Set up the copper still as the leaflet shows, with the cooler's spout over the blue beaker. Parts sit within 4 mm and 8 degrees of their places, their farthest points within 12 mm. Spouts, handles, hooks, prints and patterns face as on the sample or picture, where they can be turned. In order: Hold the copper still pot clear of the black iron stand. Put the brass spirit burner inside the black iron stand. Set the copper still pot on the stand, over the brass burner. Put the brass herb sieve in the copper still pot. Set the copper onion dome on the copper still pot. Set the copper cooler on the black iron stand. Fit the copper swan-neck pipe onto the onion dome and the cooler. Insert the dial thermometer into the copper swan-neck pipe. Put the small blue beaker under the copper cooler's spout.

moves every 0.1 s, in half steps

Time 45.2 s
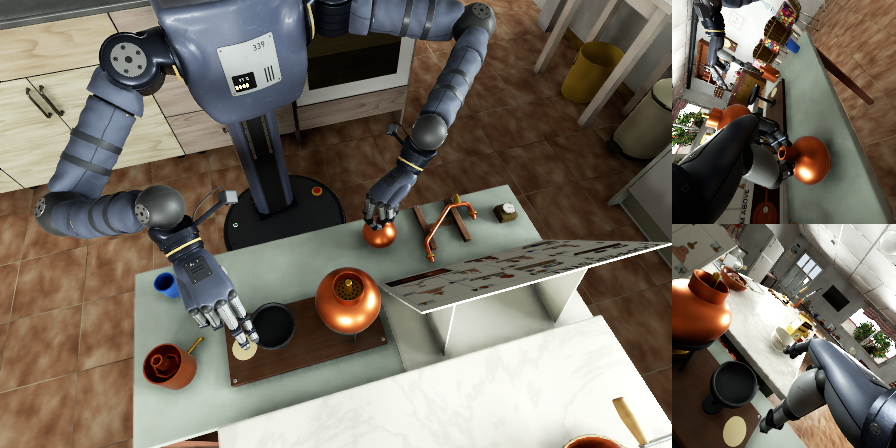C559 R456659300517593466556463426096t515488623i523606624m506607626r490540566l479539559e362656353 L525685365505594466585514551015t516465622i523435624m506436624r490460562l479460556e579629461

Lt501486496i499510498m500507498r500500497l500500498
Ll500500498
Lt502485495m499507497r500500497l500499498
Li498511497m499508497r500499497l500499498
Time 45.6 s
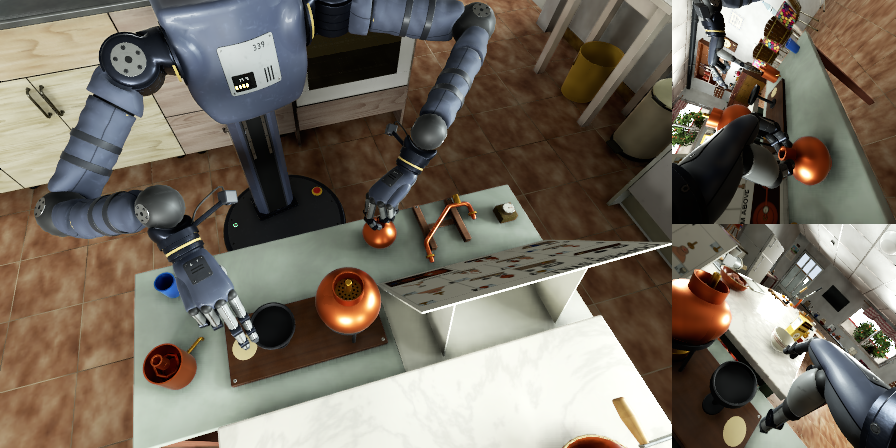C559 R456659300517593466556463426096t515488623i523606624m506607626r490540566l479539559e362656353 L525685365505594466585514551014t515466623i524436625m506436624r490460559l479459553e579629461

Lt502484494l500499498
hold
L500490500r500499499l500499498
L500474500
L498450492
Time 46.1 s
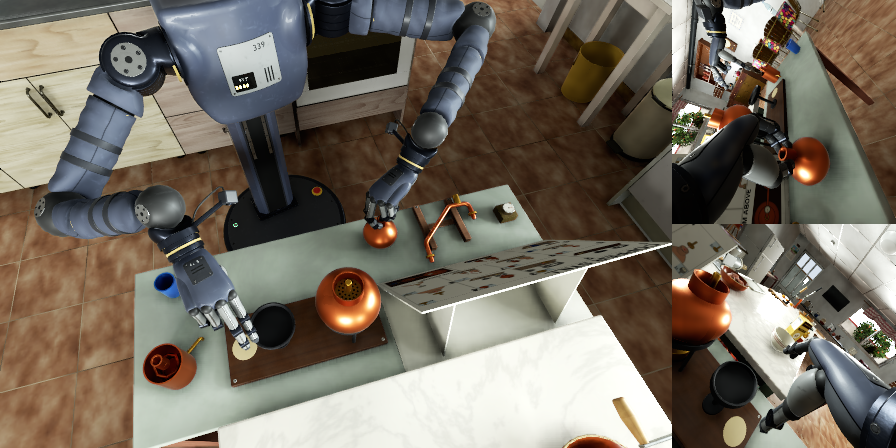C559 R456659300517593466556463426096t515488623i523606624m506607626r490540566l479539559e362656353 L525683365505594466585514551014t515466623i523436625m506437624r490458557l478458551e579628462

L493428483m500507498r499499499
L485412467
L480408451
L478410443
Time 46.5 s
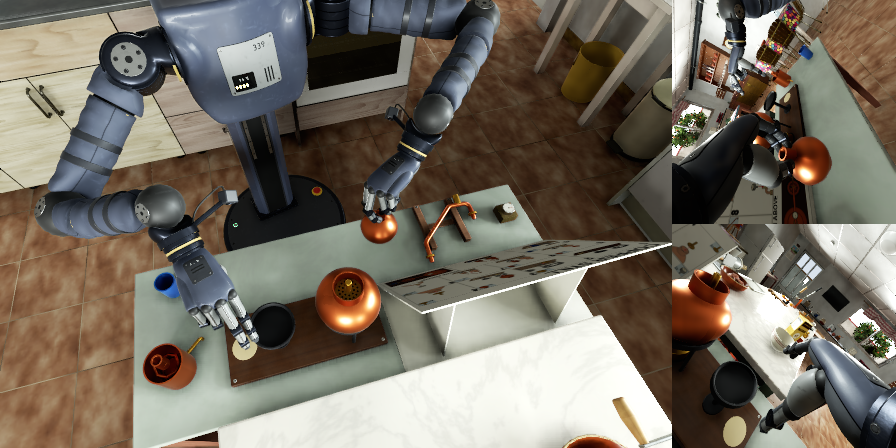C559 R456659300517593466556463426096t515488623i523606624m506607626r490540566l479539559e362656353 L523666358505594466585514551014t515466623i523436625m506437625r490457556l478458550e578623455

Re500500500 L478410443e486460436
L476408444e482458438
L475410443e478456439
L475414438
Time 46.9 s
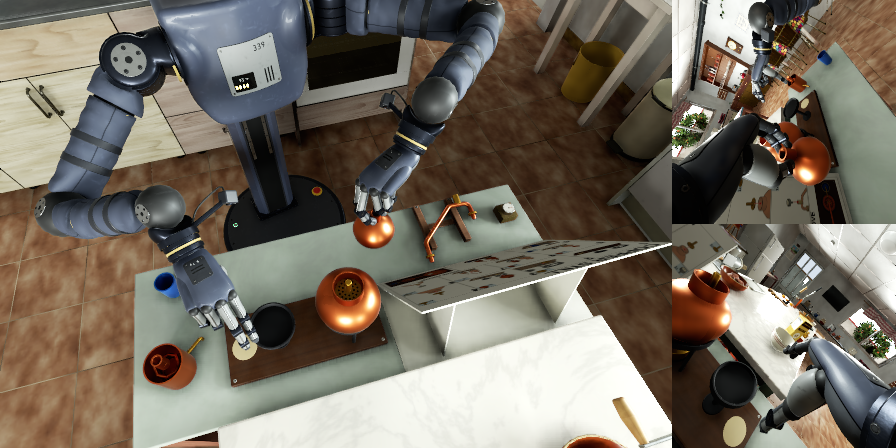C559 R456659300517593466556463426096t515488623i523606624m506607626r490540566l479539559e362656353 L518649347505594467585514551014t515466623i523436625m506437625r490457556l478458550e574614441

L475418434
L472424428
L470430425
L468434422
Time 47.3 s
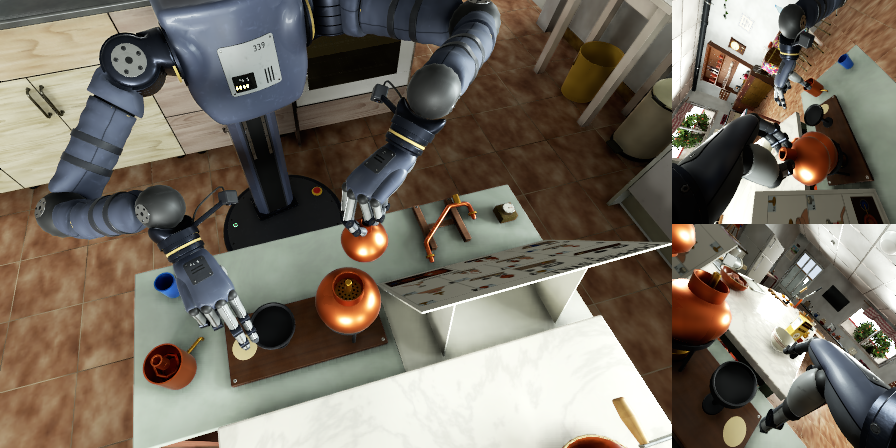C559 R456659300517593466556463426096t515488623i523606624m506607626r490540566l479539559e362656353 L512630330505594467585514551014t515466623i523436625m506437625r490457556l478458550e565607425

L468440422497500499500
L471458431e441472440
L478478443e452484454
L489500469e475494478
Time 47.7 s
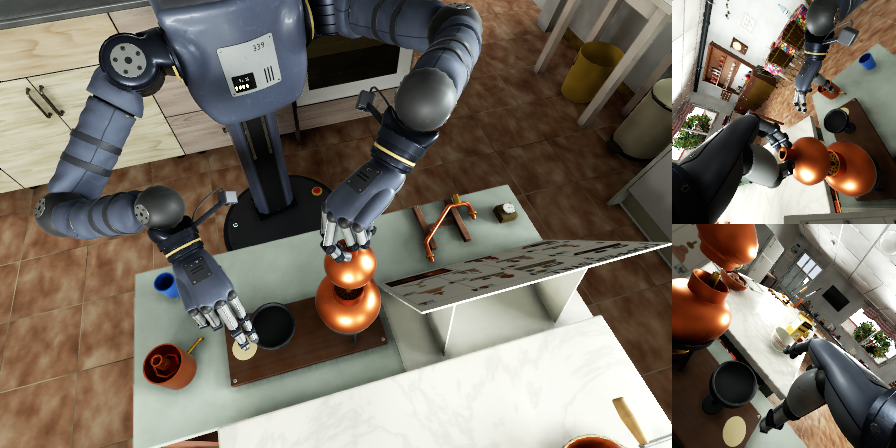C559 R456659300517593466556463426096t515488623i523606624m506607626r490540566l479539559e362656353 L506622316505594466585514551014t515466623i523436625m506437625r490457556l478458550e552601411

L498516492e497506495
L504514502
hold
hold
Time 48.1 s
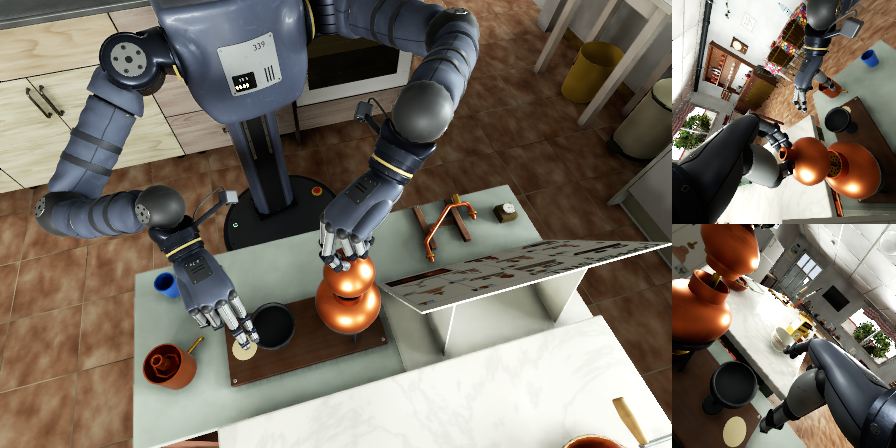C559 R456659300517593466556463426096t515488623i523606624m506607626r490540566l479539559e362656353 L505624313505594466585514551014t515466623i523436625m506437625r490457556l478458550e552602411

hold
L498496501
hold
hold
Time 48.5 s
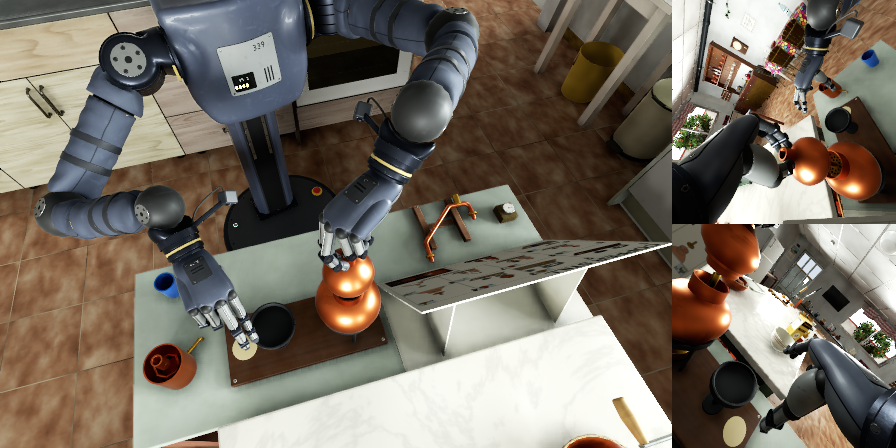C559 R456659300517593466556463426096t515488623i523606624m506607626r490540566l479539559e362656353 L505624313505594466585514551014t515466623i523436625m506437625r490457556l478458550e552602411

L499496503
hold
hold
hold
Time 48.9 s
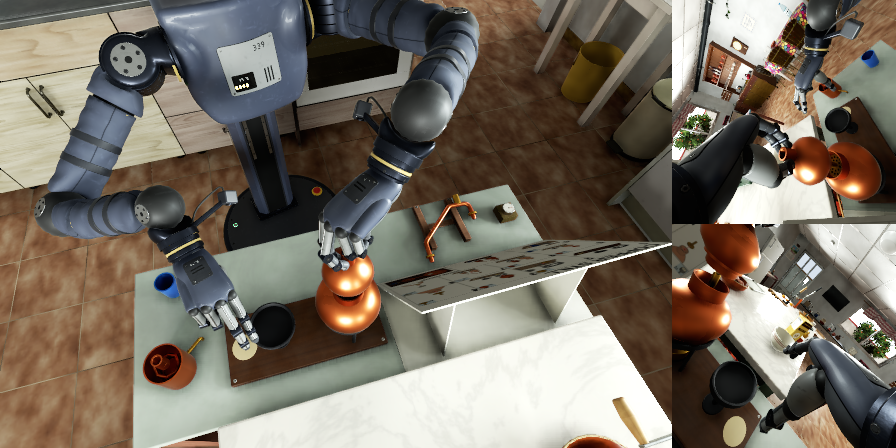C559 R456659300517593466556463426096t515488623i523606624m506607626r490540566l479539559e362656353 L505624313505594466585514551014t515466623i523436625m506437625r490457556l478458550e552602411

L501504502
L501514502503500501500
L502524499
L502528499503498501500
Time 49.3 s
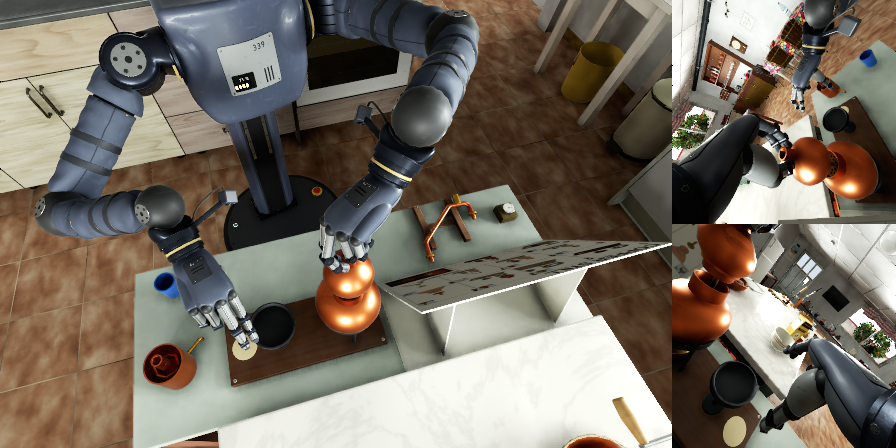C559 R456659300517593466556463426096t515488623i523606624m506607626r490540566l479539559e362656353 L505627313505594467585514551014t515466623i523436625m506437625r490457556l478458550e552604410

L501526502503498501500
L499522503
L499518503
L499514503
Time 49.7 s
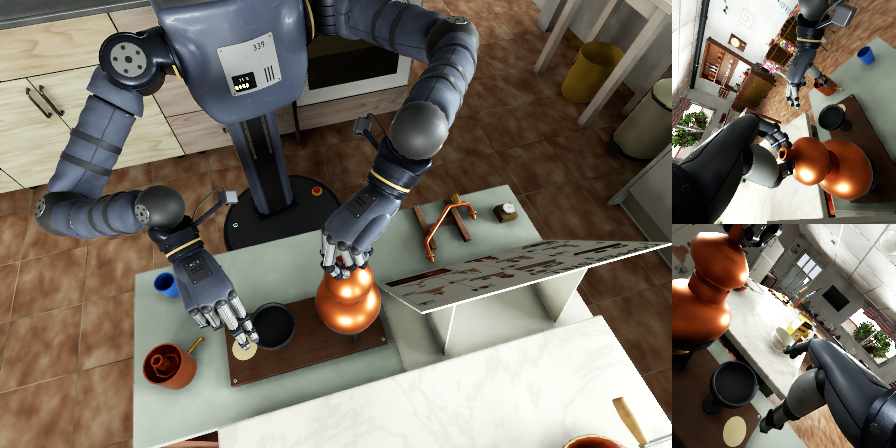C559 R456659300517593466556463426096t515488623i523606624m506607626r490540566l479539559e362656353 L505632313505595468584513552014t515466623i523436625m506437625r490457556l478458550e553607411

L500510500
hold
L500504500
hold
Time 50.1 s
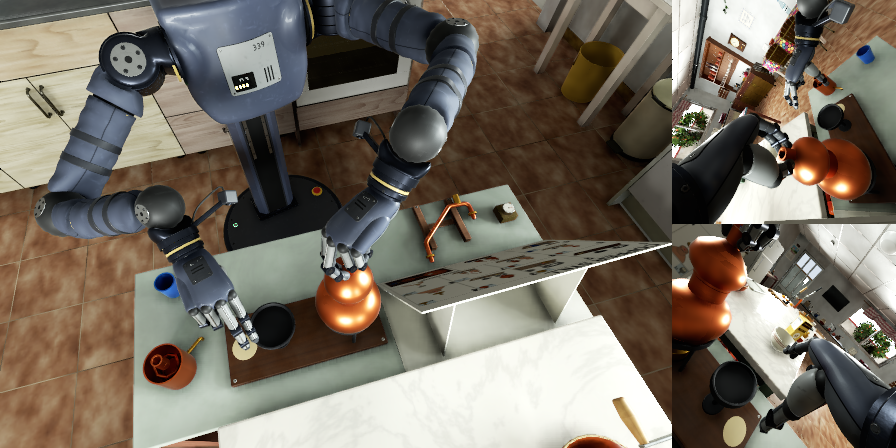C559 R456659300517593466556463426096t515488623i523606624m506607626r490540566l479539559e362656353 L505633313505595468584513552014t515466623i523436625m506437625r490457556l478458550e553607411

Lt501488497i499508498m500506498
R494500497503504501500 Lt500496499i500503499m500502499
R483504494504510502500 Lt500501500i500499500m500499500
R468506489506520503500 Lt500502500i500497500m500498500
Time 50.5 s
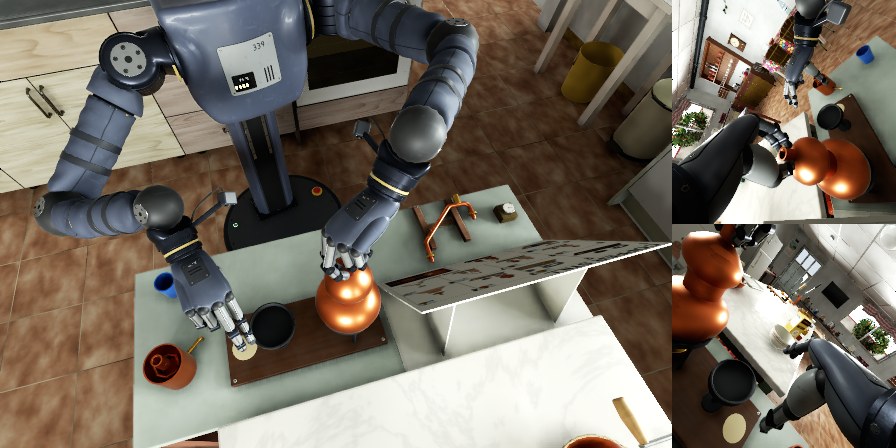C559 R454659300515593467554464424096t515488623i523606624m506607626r490540566l479539559e362656353 L505633313505595468584513552016t515467623i524435625m506436625r490457556l478458550e553607411

R451510485509530504500 Lt500503500i500497500m500497500
R436512478512538505500 L500500500t500504500i500496500m500496500
R425516475513544506500 L500498500t500506500i500496500m500495500r500500503l500502504
R419516473516548507500 L500488500t500506500r500501504l500501503
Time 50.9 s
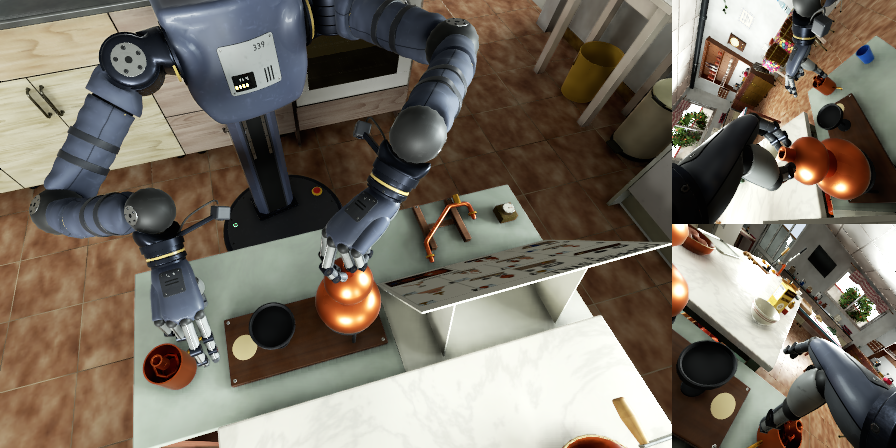C559 R440662295504596473532473409096t515488623i523606624m506607626r490540566l479539559e360655353 L505634313505595468584513552025t515472623i524431625m506432625r490458557l478459551e553607411

R418516472517550509500 L502476503t500503501i500500501m500499500r500502507l501502505
R420516471515550510500e499488494 L514466515498494501500t500502501i500501500r500501504l501501502
R424518473514548508500 L529464529498488504500r500500504l500500502e530474538
R437522479510538506500 L552490546496480505500r500500502l500500502e552490560
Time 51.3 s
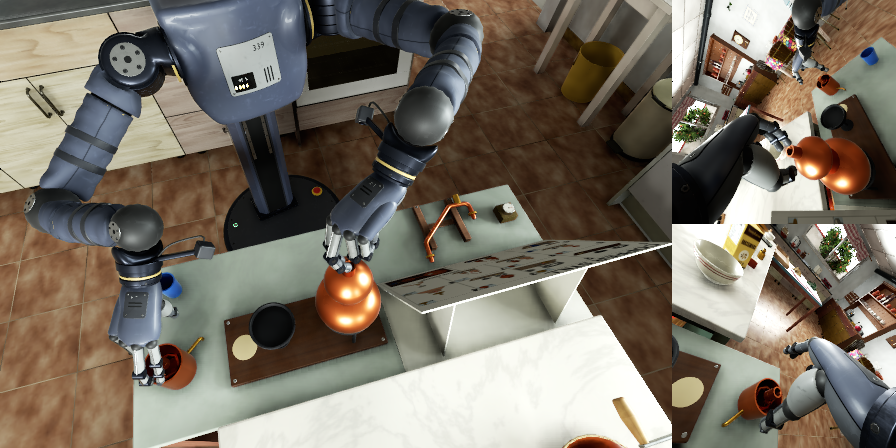C559 R422666290491599486497485401096t515488623i523606624m506607626r490540566l479539559e359653353 L508627316505594467582515556030t514476624i524431625m506431625r490459563l478460556e556604414

R457528486508526505500 L570522559497472506500r500500502e566508580
R479526492505514504500 L579540563497468506500r500500502e566516591
R494522497 L579542563495468508500l501500502e557516592
R499512498500500500500 L576542562495470508500r500501501
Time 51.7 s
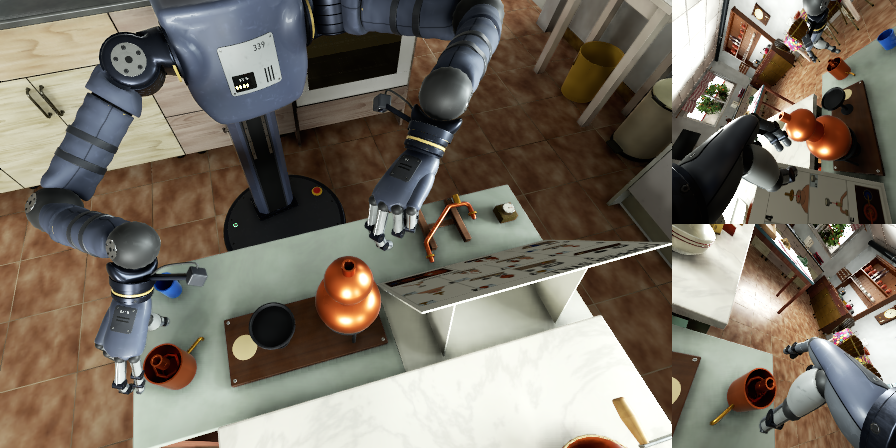C559 R416672288487599491485489402096t515488623i523606624m506607626r490540566l479539559e359654353 L525634329508594466566520572030t514476624i524431625m506431625r490459565l478460558e570606433

L573540561496470505500
L568536555496472505500
L558530547497476506500
L542524531498484504500
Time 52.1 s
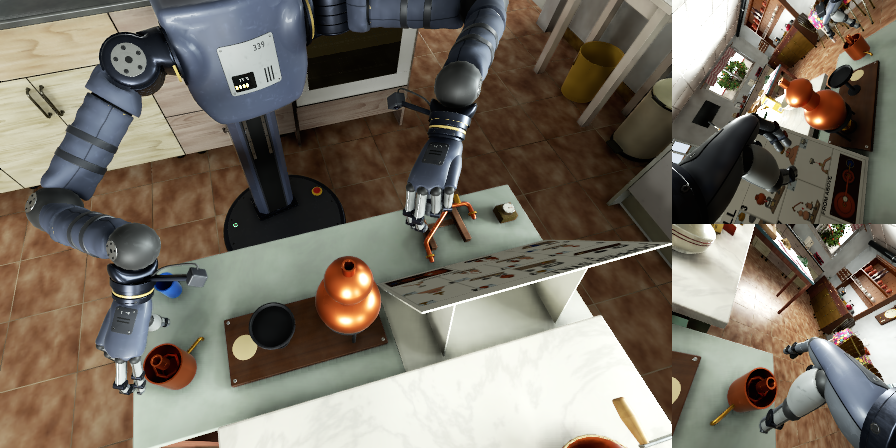C559 R416672288487599491485489402096t515488623i523606624m506607626r490540566l479539559e359654354 L539642341511593464549526583030t514476624i524431625m506431625r490460566l479460559e577611451

L525514518498490501500
L510506508
hold
hold
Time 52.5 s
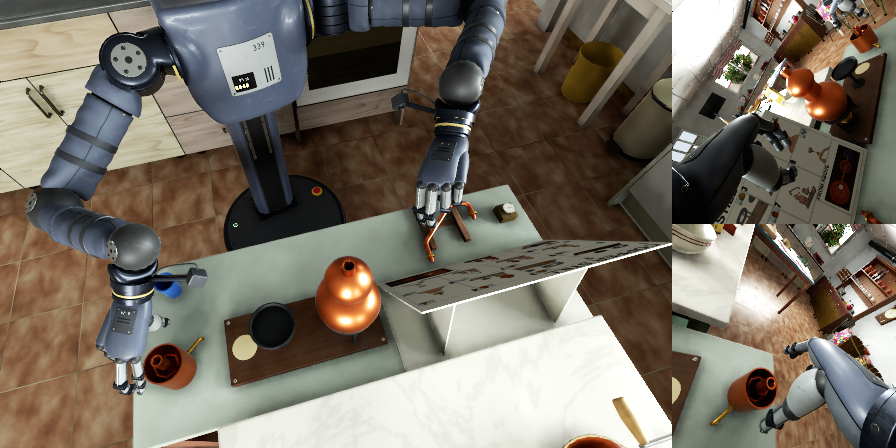C559 R416672288487599491485489402096t515488623i523606624m506607626r490540566l479539559e359654354 L543644344512593464545527585030t514476624i524431625m506431625r490460566l479460559e578612455

hold
Ll500501501
hold
L500500500
hold
L500502500
hold
L500500500
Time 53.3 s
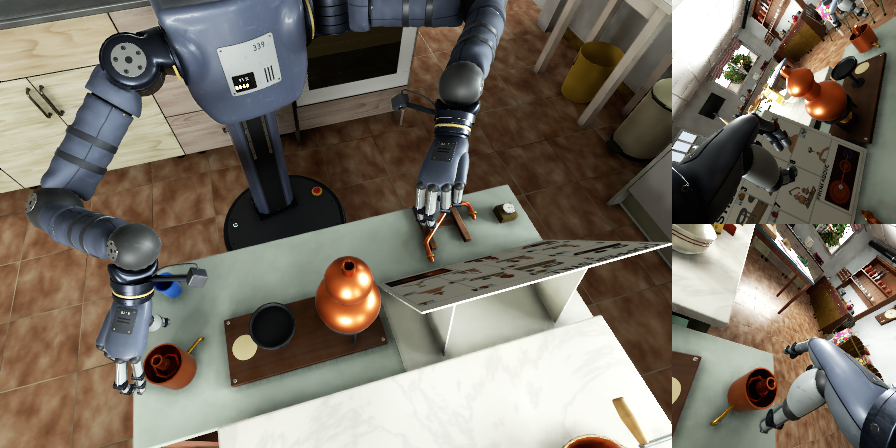C559 R416672288487599491485489402096t515488623i523606624m506607626r490540566l479539559e359654354 L543644344512593464545527585030t514476624i524431625m506431625r490460566l478461560e578612455

R498502501t500509502i500496501m500496500
R498512501i500495501m500495500
R499524498t500507501i500494501
R498544497i500495500m500496500
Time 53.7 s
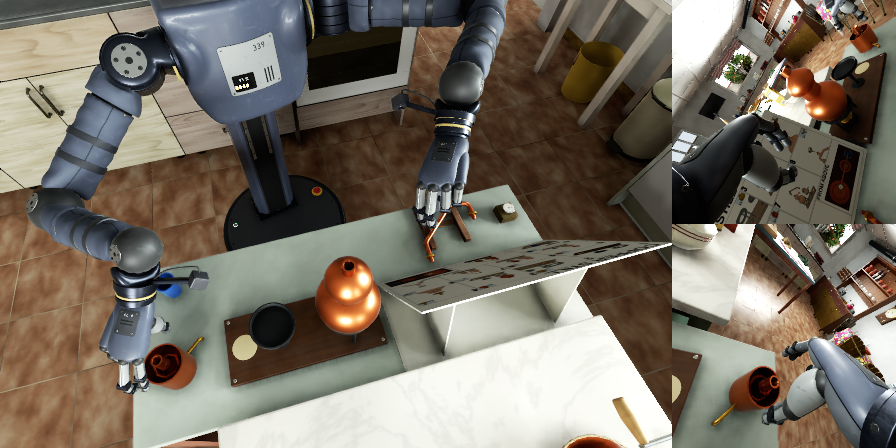C559 R415676287487599491485489402089t515497625i523599626m506602626r490540566l479539559e358655354 L543644344512593464545527585030t514476624i524431625m506431625r490460566l478461560e578612455

R496558498m500496500
R496562498i500501500m501500500
R496558498t500506501i500498501m500498500l500500499
R499544498t500499500i501500500m500498500l500500501
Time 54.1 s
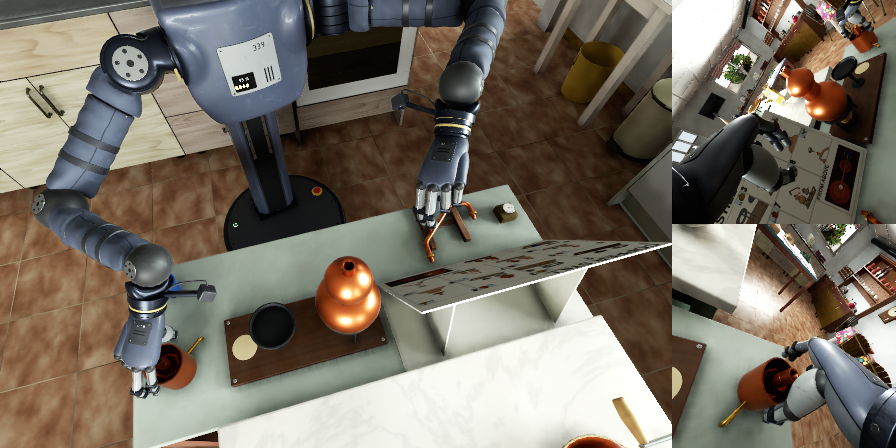C559 R415689287487599491485489402084t515499625i523597626m506599626r490540566l479539559e357659357 L543644344512593464545527585030t514476624i524431625m506431625r490460566l478461560e578612455

R499528498t500499500l500500501
R497514499i500501499
hold
R500498500
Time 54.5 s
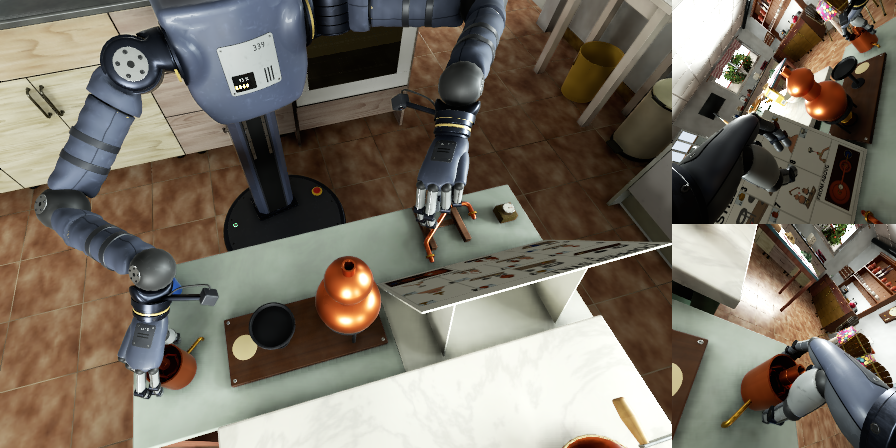C559 R414692287487599491485489402085t515497625i524597625m506598626r490541566l479539560e356660359 L543644344512593464545527585030t514476624i524431625m506431625r490460566l478461560e578612455

Rt500502500i500496500m500496500
Rt500510500i500487501m500488500
Rt500510500i500488500
Rt500509500i500496500m500495500
